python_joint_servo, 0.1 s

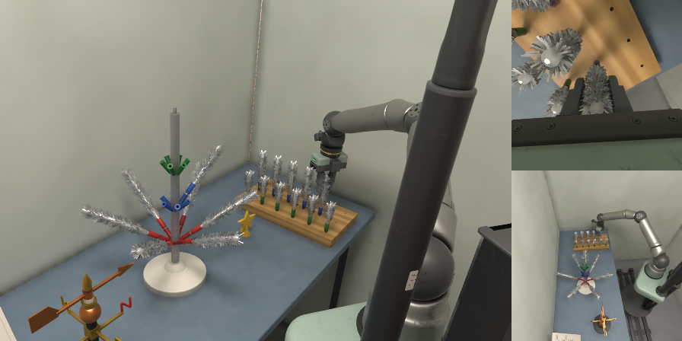R joints 39 62 47 71 -45 65 4, 664 -164 109, 0 0 -100, 11 -99 0, 31. Torso joints 548. Base. Camera -441 520 787, 83 -33 -45, -33 -94 8
arm.servo_j([0.687, 1.085, 0.817, 1.247, -0.790, 1.127, 0.074])
arm.gripper.move(0.031)
torso.move(0.548)
base.move(0.000, 0.000, 0.000)

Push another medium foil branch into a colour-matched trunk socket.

arm.servo_j([0.690, 1.059, 0.825, 1.244, -0.773, 1.151, 0.066])
arm.gripper.move(0.027)
